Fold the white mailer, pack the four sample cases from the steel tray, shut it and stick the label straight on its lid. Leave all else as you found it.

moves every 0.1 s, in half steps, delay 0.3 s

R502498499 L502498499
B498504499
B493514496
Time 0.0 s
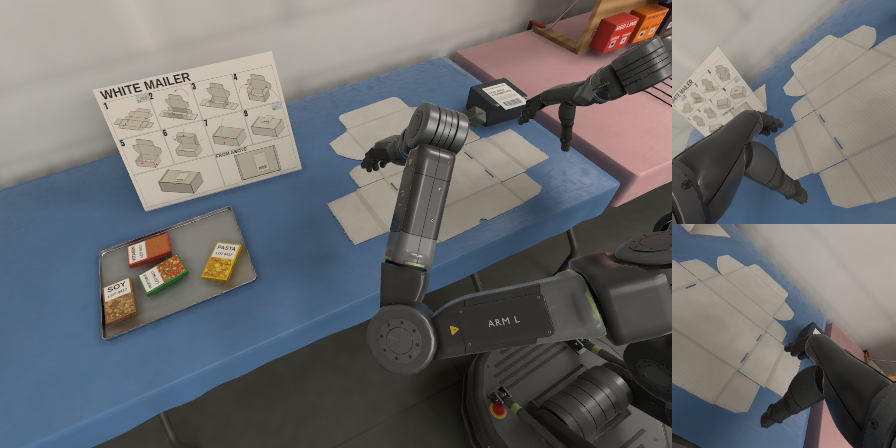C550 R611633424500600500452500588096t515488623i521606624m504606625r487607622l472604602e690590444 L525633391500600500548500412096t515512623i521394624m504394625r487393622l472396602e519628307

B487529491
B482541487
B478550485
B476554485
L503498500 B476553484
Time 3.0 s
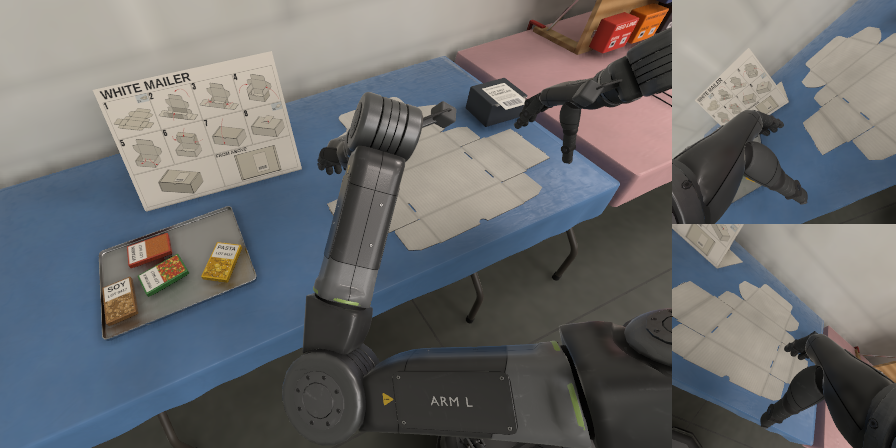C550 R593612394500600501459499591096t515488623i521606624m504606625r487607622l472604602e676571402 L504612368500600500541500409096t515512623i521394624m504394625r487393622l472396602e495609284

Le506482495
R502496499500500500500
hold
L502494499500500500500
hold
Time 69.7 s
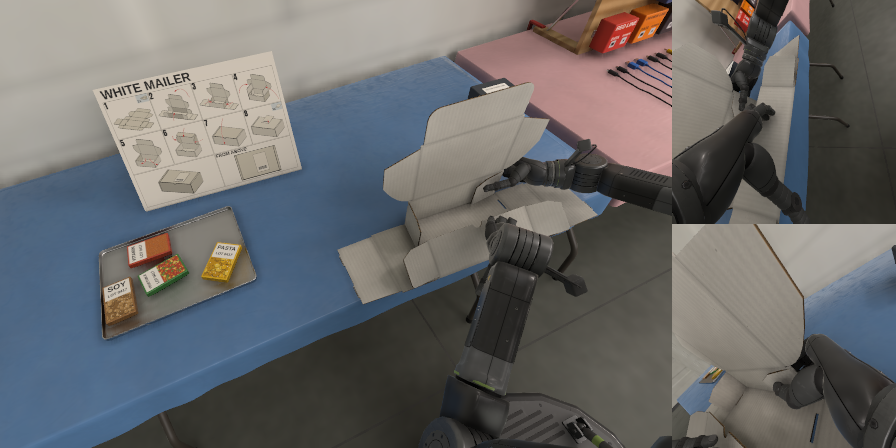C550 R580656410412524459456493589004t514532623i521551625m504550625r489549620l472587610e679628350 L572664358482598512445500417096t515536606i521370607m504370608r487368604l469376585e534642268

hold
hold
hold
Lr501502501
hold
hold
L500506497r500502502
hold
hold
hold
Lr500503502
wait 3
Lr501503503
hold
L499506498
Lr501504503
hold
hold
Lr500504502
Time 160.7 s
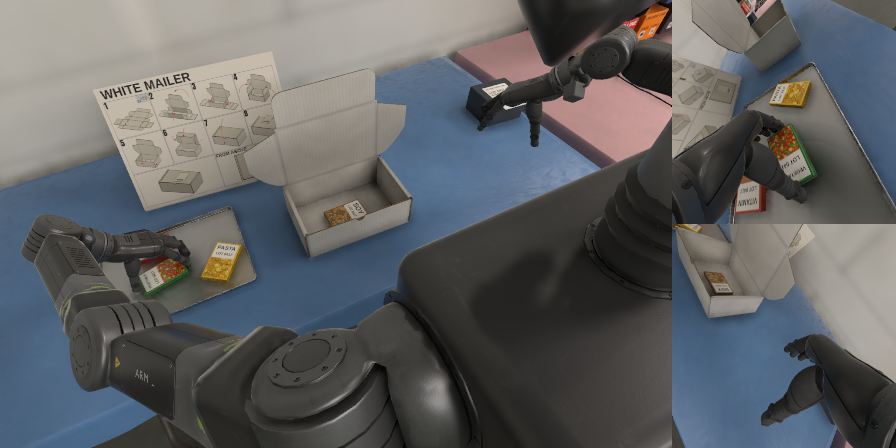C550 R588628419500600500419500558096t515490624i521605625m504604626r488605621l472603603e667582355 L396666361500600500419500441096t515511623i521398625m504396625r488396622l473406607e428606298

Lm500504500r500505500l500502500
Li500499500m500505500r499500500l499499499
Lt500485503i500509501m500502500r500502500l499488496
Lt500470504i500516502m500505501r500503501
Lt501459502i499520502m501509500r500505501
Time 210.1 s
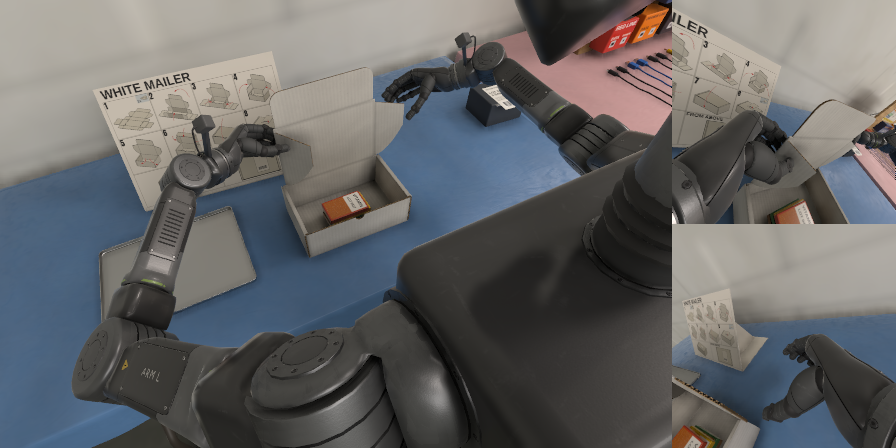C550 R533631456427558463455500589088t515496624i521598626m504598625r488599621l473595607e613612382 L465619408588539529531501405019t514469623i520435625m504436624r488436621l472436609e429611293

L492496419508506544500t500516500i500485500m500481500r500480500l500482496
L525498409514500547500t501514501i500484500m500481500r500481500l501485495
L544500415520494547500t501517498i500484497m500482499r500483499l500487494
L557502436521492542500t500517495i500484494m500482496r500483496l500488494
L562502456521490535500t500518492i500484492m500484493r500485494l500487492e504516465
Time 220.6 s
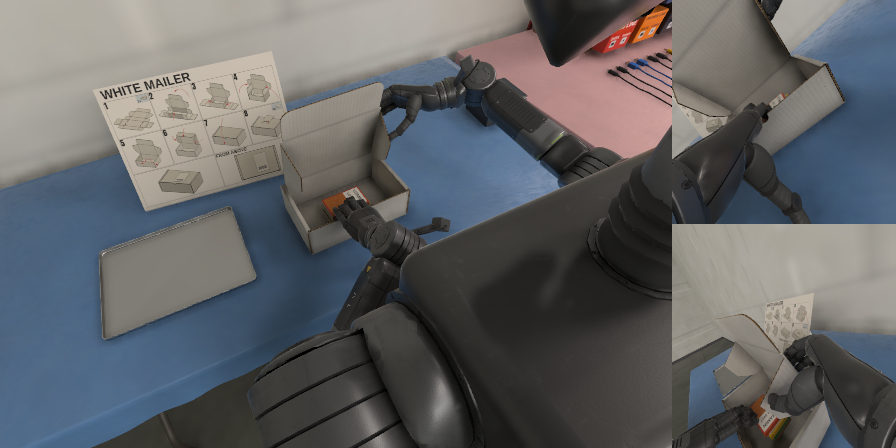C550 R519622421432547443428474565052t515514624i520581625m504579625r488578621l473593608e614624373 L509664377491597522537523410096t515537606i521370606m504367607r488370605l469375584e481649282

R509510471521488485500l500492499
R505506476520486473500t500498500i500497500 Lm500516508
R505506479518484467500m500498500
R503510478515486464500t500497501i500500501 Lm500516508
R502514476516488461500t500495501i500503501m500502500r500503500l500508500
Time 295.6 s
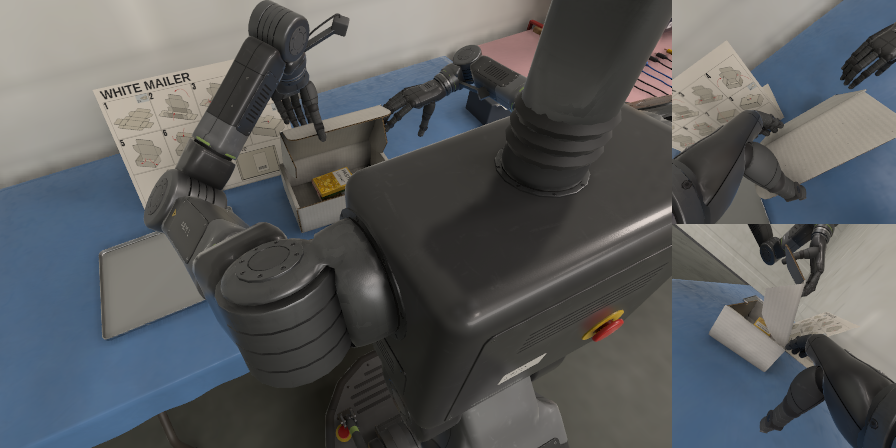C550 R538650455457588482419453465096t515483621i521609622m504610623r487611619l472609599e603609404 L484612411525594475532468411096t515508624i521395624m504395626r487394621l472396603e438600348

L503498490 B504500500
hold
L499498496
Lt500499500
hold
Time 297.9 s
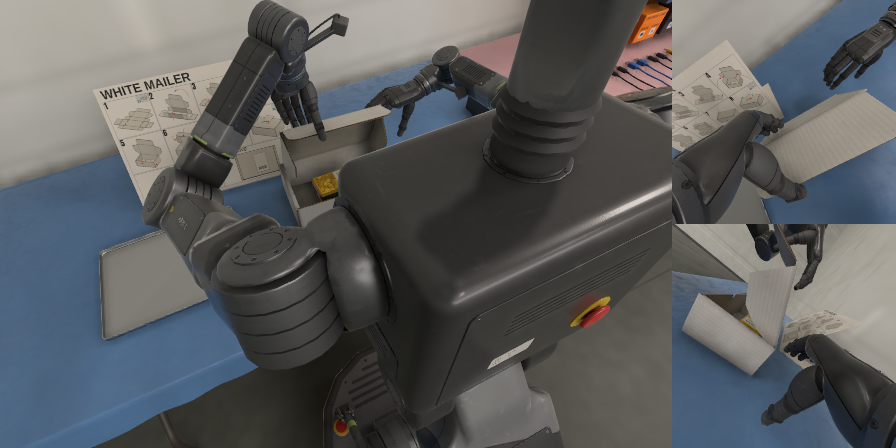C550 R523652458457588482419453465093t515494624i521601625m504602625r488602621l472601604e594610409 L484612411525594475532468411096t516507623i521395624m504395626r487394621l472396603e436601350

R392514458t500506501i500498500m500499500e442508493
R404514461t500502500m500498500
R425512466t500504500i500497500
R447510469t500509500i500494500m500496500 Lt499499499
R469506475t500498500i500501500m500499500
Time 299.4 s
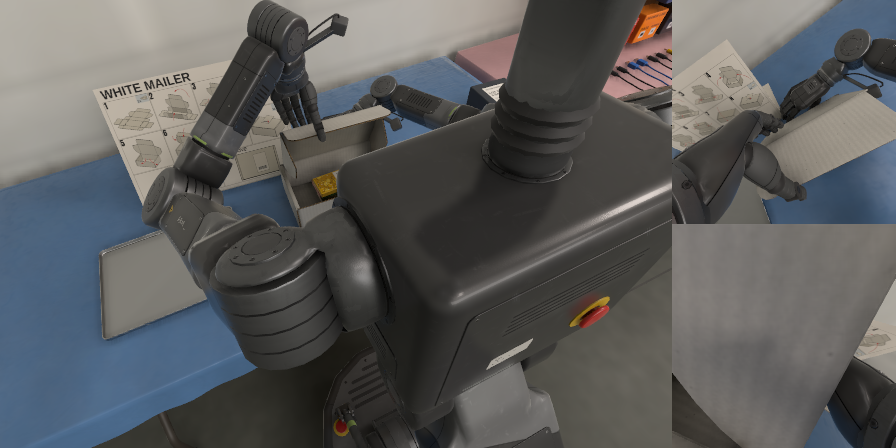C550 R486658440457588482419453466080t515499625i520594626m504594625r488595621l472596607e575617404 L484612411525594475532468411096t515509623i521395624m504395626r487394621l472396603e436601350

Ri502502500 L504502489523504511500e467480482
L506504488523504511500t500499500e470482480
L506510488523504511500e477496479
L508516487523506511500e485510479
Ri501502500 L507522485520506510500e489518478
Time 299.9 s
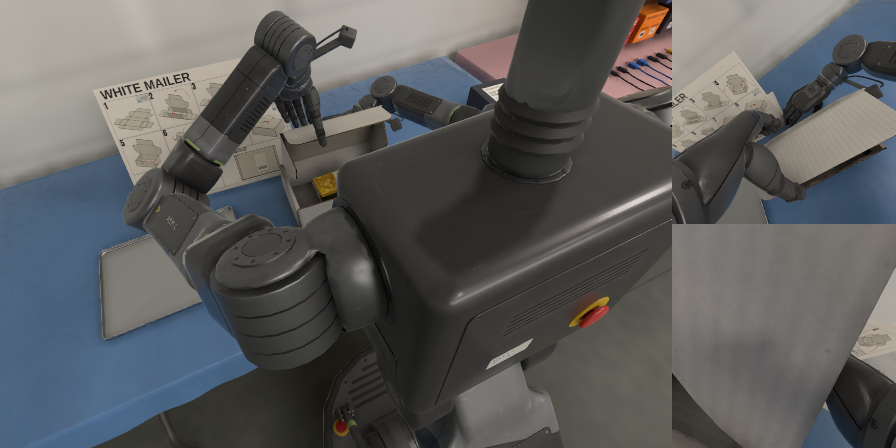C550 R486658440457588482419453466080t515499625i521594625m504594625r488595621l472596607e575617404 L484613410519597487531482407096t515508623i521395624m504395626r487394621l472396603e431599347

L508520487520504510500
L508522487522504509500
Ri500501500 L508526487523504511500
L508526487521506512500
L506526488520506510500
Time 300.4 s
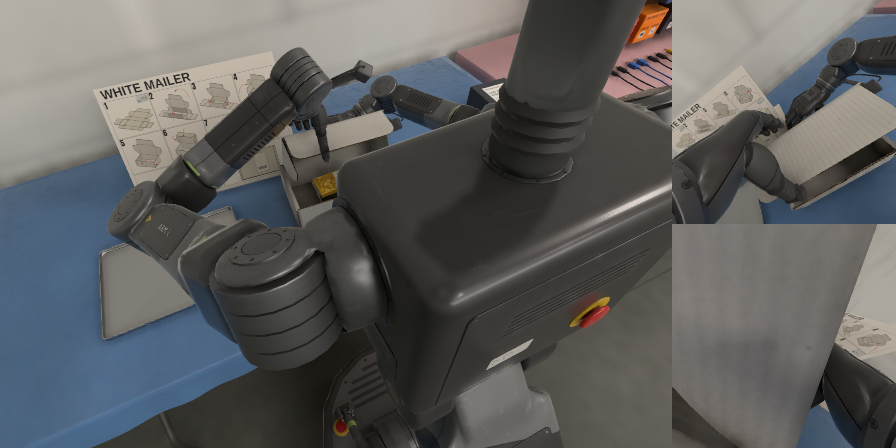C550 R486658440457588482419453466080t515499625i522595625m504594625r488595621l472596607e575617404 L486618408509599505528503404096t515509623i521395624m504395626r487394621l472396603e427600342

Ri501500500 L507528490522506509500e499532471
L507528490524504509500e499536468
L506528491526504511500
L504528492524504509500
L505524496522504509500
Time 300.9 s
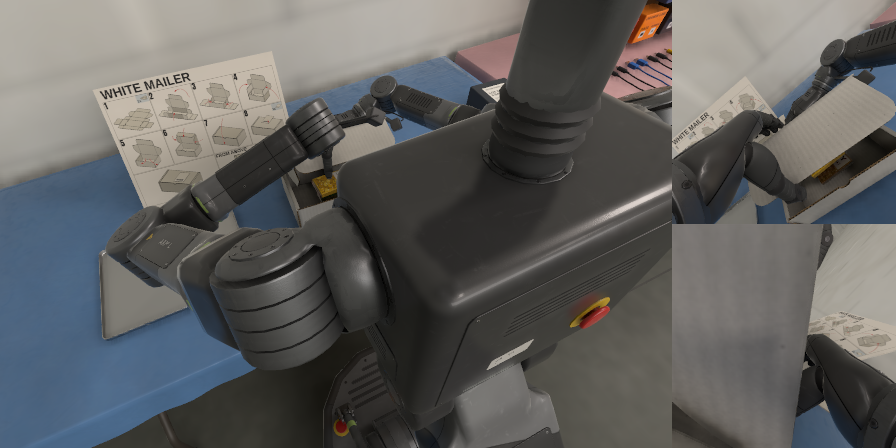C550 R486658440457588482419453466080t515499625i521595625m504594625r488595621l472596607e575617404 L487625406500597524522524405096t515509623i521395624m504395626r487394621l472396603e426607335

L501520502520504507500
Ri500500499 L499516506519502506500
Ri500500499 L498514504516502505500
Ri500501500 L499510506512500503500
Ri500501500 L499508506510500503500
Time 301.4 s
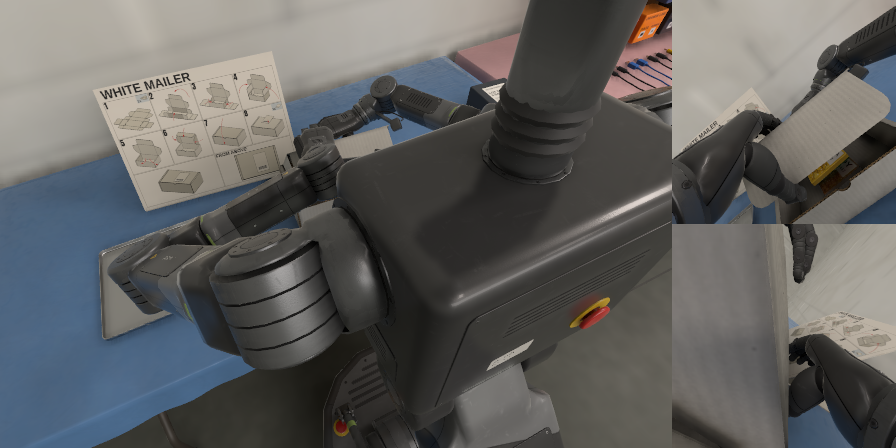C550 R486658440457588482419453466080t515499625i521594625m504594625r488595621l472596607e575617404 L488631406493590543516544411096t515509623i521395624m504395626r487394621l472396603e425614328

hold
Ri501501500
hold
hold
hold
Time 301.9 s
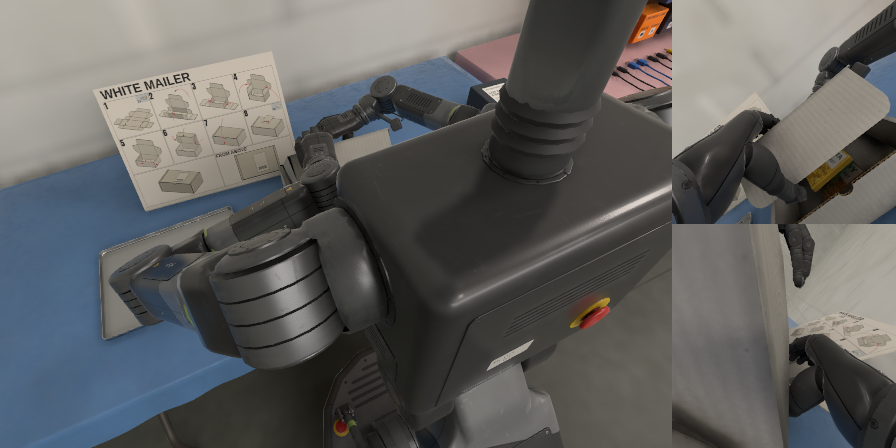C550 R486658440457588482419453466080t515499625i521595626m504594625r488595621l472596607e574617404 L487633407491586550514551415096t515509623i521395624m504395626r487394621l472396603e426616325

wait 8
Ri501500501
Lt501498500
hold
Ri501500500 L500498500
hold
hold
hold
Ri501499499
Lt500499501
hold
hold
Lt499497500
hold
Ri500501500
hold
Ri500502500
hold
Ri501501500
hold
hold
hold
hold
L502506499494500499500t499508499i500501501m500504500r500506500l500504502
Ri501501501 L502514499488500497500t500509498i500507501m500510499r500511500l500508504
L500518500485500496500i500509501m500510499r500505500
L500518500486500498500m500505500r500505500l500503502
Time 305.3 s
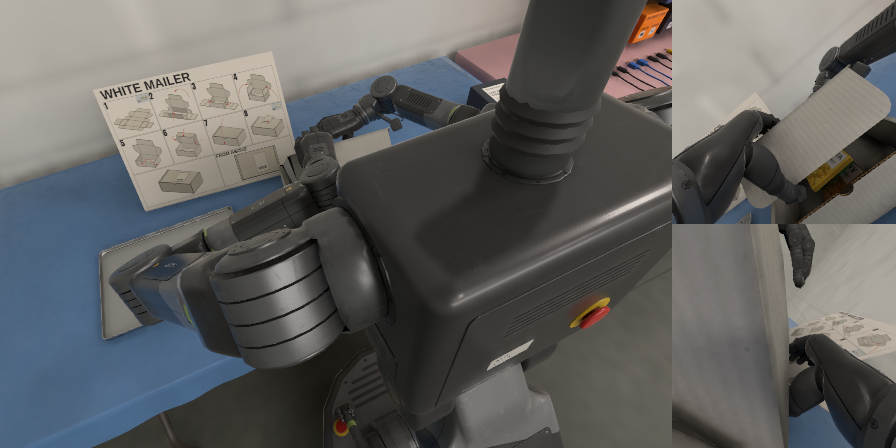C550 R486658440457588482419453466080t515499625i521594625m504594625r488595621l472596607e575617404 L487633407491586550514551415096t516508622i521395624m504395626r487394621l472396603e426616325

L500514497489500498500i501500500r500504500l500501501
Ri501499500 L502510496493500500500t499492503i500501501m500501501r500506500l500503501
Ri501499499 L502508496i500503501m500502500
Ri501499499 L500508497i500505501
L500510500493500498500i500506501m500504500e496492505
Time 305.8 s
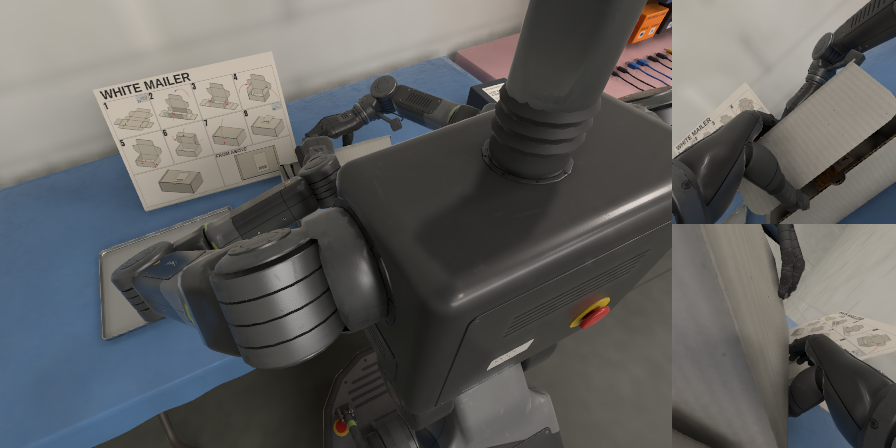C550 R486658440457588482419453466081t515499625i521596626m504594625r488595621l472596607e574617404 L487638407493591540516541410096t517518620i521403625m504404625r488404621l472404606e426616326

L500512503485500496500i500507501
L499514506478500497500t499495501i500508502m500505501r500502500
L499516506475500496500
L500518503478500497500
L500518500479500498500t498494501i500510502m500506501r500503501
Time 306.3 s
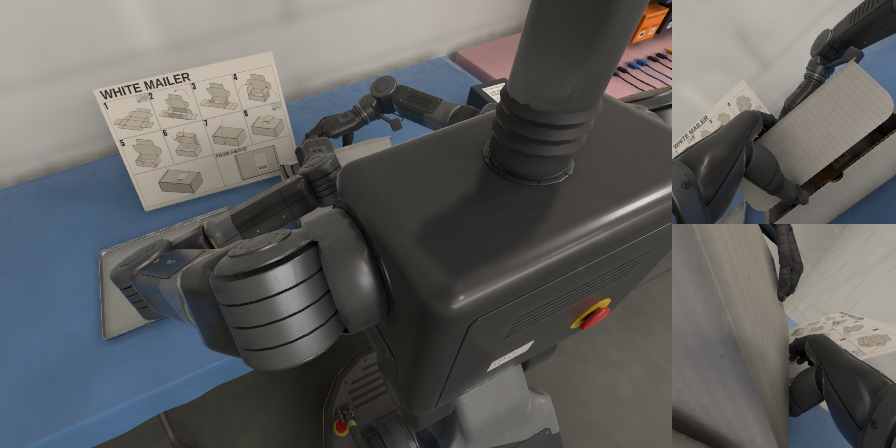C550 R486658440457588482419453466080t515499625i521594625m504594625r488595621l472596607e574617404 L487639407494593537516538409096t517513622i521401625m504403625r487406621l472407607e426615327

Ri501501500 L502506499480500497500t498495502i500510500m500507500l500502501
L503506498478500497500t498493503l500506502
L506508495472500496500
L508498497471500494500m500503500l500505501
L508498494469502495500t500491503i500502500m500503500
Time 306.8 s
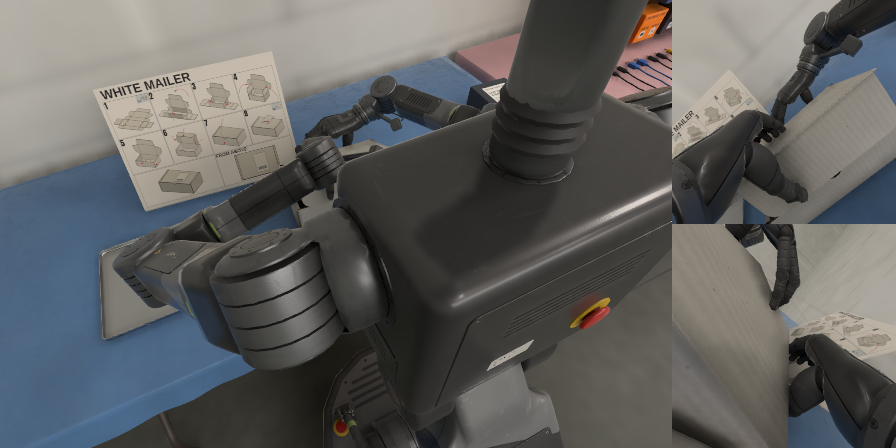C550 R486658440457588482419453466080t515499625i521594625m504594625r488595621l472596607e574617404 L487640407496597523517524404090t516511623i521406626m504407625r487409622l472407608e427613331

L507500492472502496500
L504506492478500497500i500502500m500503500
L504510492482500499500t500496501i500498500m500496500r500497500l500497499
Ri499500500 L503512490483500497500t500500499i500493499m500493500r500496500l500490497
L504512492485500496500t500499499i500492499
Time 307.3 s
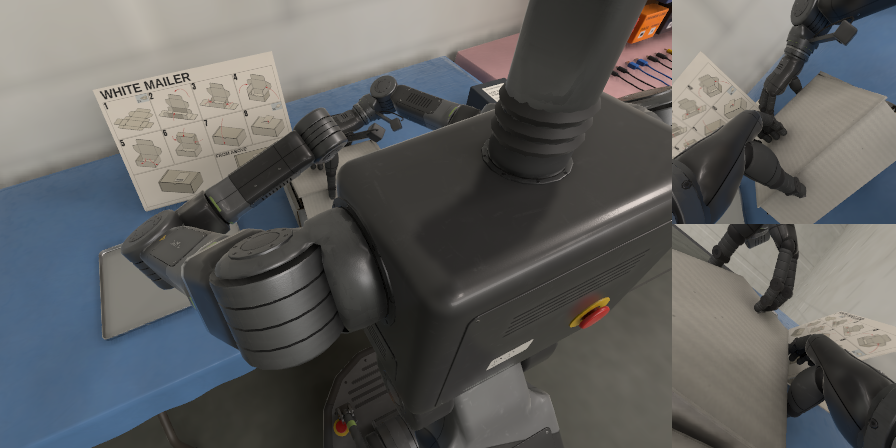C550 R486658440457588482419453465080t515499625i522594625m504594625r488595621l472596607e575617404 L489642405501600499517499401078t515504625i521412626m504412625r487409622l472414609e429610337

Li500494499m500495500
L500498500503500500500i500495499l500499500
Lm501497501
Li501500500
Li500502501
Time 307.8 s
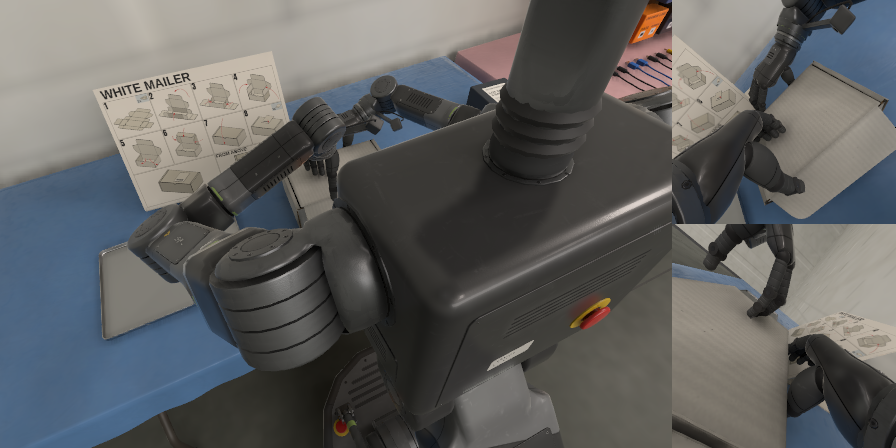C550 R486658440457588482419453465080t515499625i521594625m504594625r488595621l472596607e575617404 L490644404503599486517486402080t516501625i521406625m503407625r487405622l472404607e431610339

Li500503501
L500500497m500498500
L503506498496500501500
L505510496493500500500
L505510496493502500500
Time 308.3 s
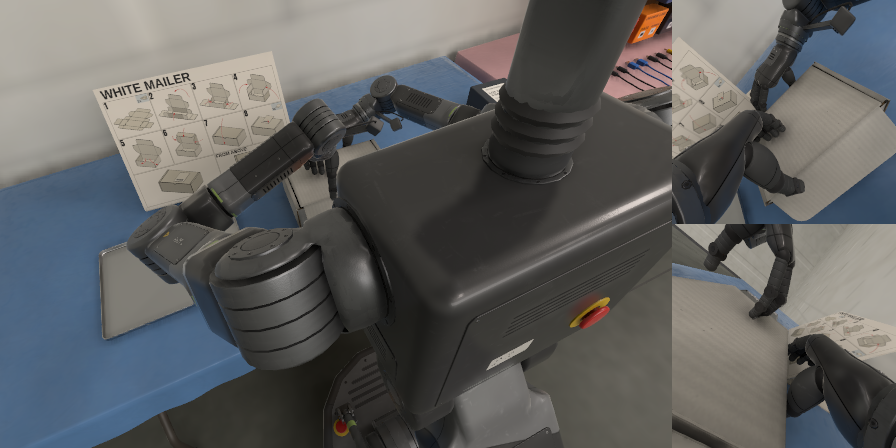C550 R486658440457588482419453465080t515499625i521594625m504594625r488595621l472596607e575617404 L489643404503599488517488402081t516501625i521405625m504405625r487405622l472404607e431610339

L504510495494502499500
hold
hold
L501504492500500500500t499505500i501496500m501494501r500495500l500496498
L502500489506502501500t500510499i501492500m501488501r500491500l500492496
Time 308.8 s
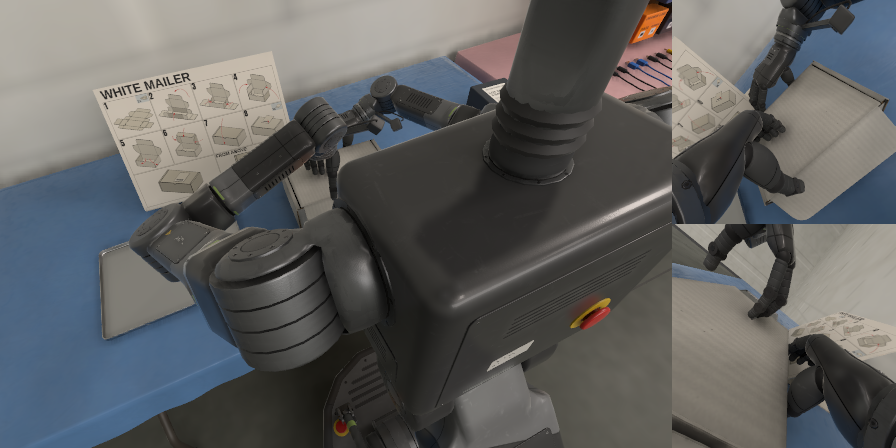C550 R486658440457588482419453465080t515499625i521594625m504594625r488595621l472596607e574617404 L490644404502599487517486402081t516501625i520405625m503405625r487405622l472404607e431610339

L500502487512502503500t500514496i501484496m502479498r500486497l500488493
L500506487517500503500t500511496i500488496m501479496r500488497
L502510486520500503500m501484495
L502510486520500503500i500494497m500492496r500496499l499494496
L503510488520500503500i500494497m499503500l499496498
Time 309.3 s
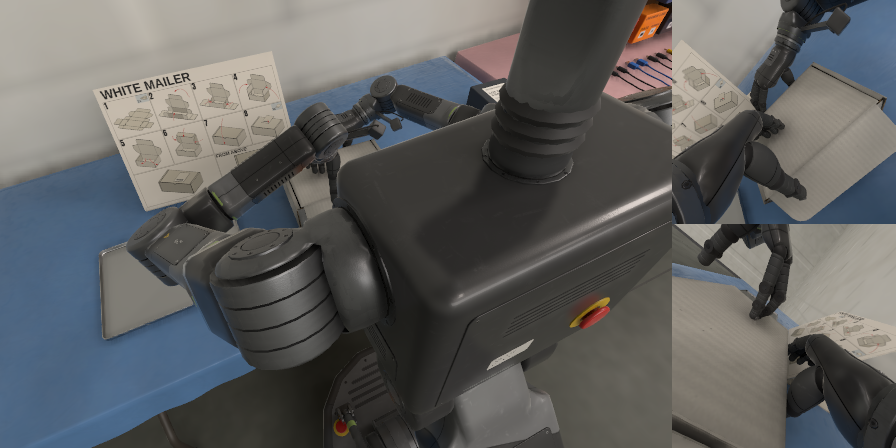C550 R486658440457588482419453465080t515499625i521594625m504594625r488595621l472596607e575617404 L490644403501600492517492402096t515511623i522395625m504394625r487396622l472398603e430611337

L502510489517500503500i500494497m499509502l499496498
L502512489517500503500i500495496l500500499
L503512490517500503500t500501499i500496496m500505501
L503512490517500503500m500504501l500499499
L501510492517500503500i500500498l499496498
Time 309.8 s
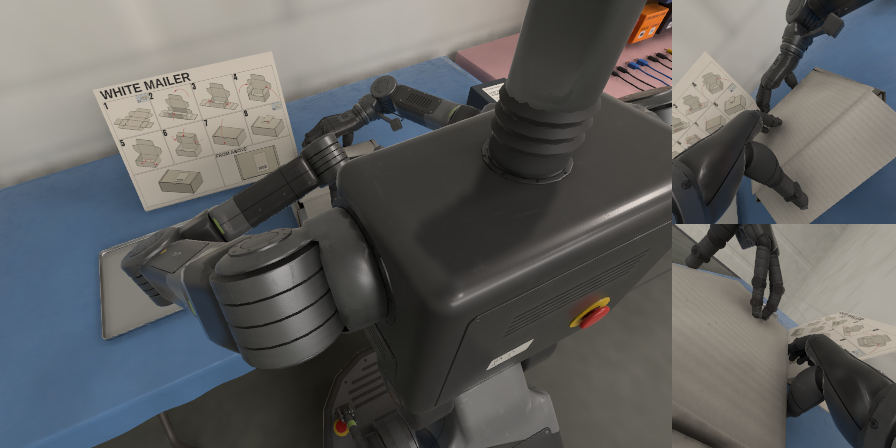C550 R486658440457588482419453465080t515499625i521594625m504594625r488595621l472596607e575617404 L490646401498600509517510402096t515517621i521388622m504384622r487388619l472391599e428615331

L501512494517500503500i500503501m500505501
L502510496518500501500t500499500i500499499l499499499e496508481
L501502494521500502500t500493502i500501500
L502492493524500505500t500487504i500503501m500504501
L504484495524500505500t500484504i499506503m500504501
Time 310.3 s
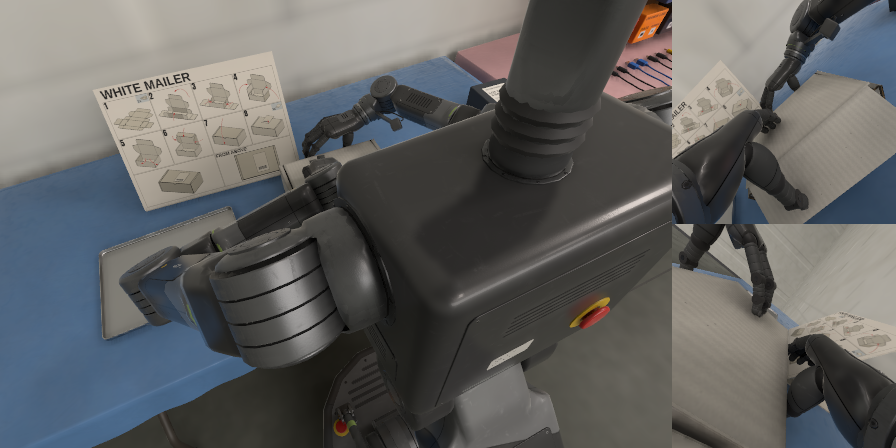C550 R486658440457588482419453465080t515499625i521594625m504594625r488595621l472596607e575617404 L490649400495597525516525405096t515518620i521386619m504387622r487388619l472390599e428619325

L504478495522500503500t501485504i500506503
L502474496521500502500t501494501i500501500m500501500r500503502l500503502
L502472499517500503500t501504499i500497499m500499500r500504502
L500470503514500502500t501516495i500497500m500495499r500500499l500499500
Ri501500500 L498468504514500502500t501517495
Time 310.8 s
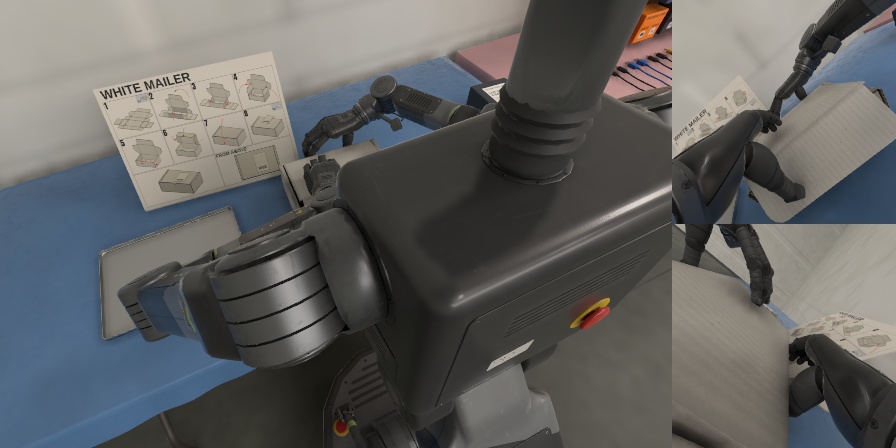C550 R486658440457588482419453465080t515499625i520594625m504594625r488595621l472596607e574617404 L491647399492590543515544411096t514505624i521391621m504393624r487388619l472391599e427621320

L496468505511500502500t501514495
L498468507508500501500r500499500e496490511
L497466510508500501500e495486514
L497468510t499500500
L495468514506500501500t499497501
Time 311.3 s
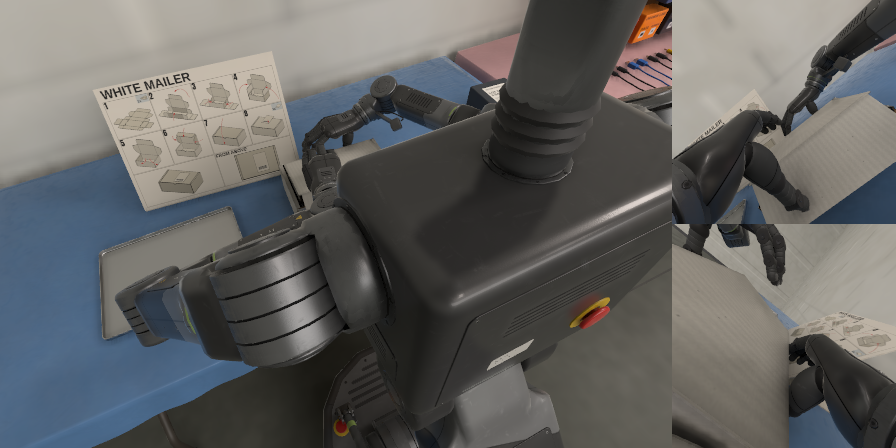C550 R486658440457588482419453465080t515499625i521594625m504594625r488595621l472596607e574617404 L490639400491583554514555418096t516521619i521389621m504389623r487389619l471391599e427621319

Ri501500501 L495470516t498495502
L496474518t498494503
L495478516503500500500t498494503
L495484516t499493502
Ri501499500 L495488514t499492503
